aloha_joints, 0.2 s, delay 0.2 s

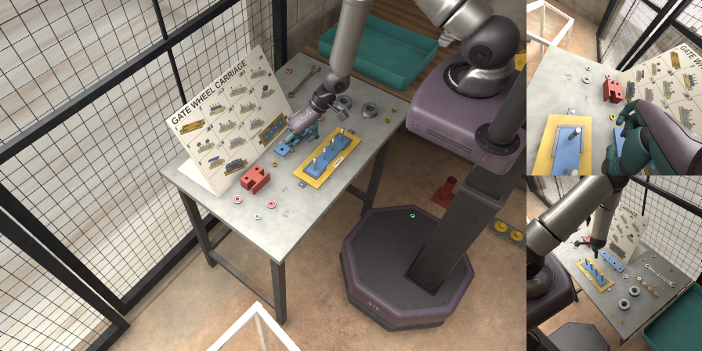R joints -1 67 18 113 -35 -23 -19, 416 213 889, -3 0 -100, 50 87 -1, 22, tips 16 21 106, 17 72 107, 7 43 74, -10 40 66, -21 39 59. Torso joints 880. Base. Camera -74 897 1883, 41 -42 -81, -76 -65 -6
[-0.012, 1.170, 0.320, 1.965, -0.614, -0.406, -0.333, 0.23, 0.016, 0.021, 0.106, 0.017, 0.072, 0.107, 0.007, 0.043, 0.074, -0.010, 0.040, 0.066, -0.021, 0.039, 0.059, 0.880, 0.000, 0.000, 0.000]

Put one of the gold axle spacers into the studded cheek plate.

[-0.291, 1.220, 0.201, 1.845, -0.121, -0.511, -0.285, 0.16, 0.017, 0.025, 0.105, 0.018, 0.065, 0.106, 0.007, 0.043, 0.074, -0.010, 0.040, 0.065, -0.021, 0.039, 0.059, 0.880, 0.000, 0.000, 0.000]
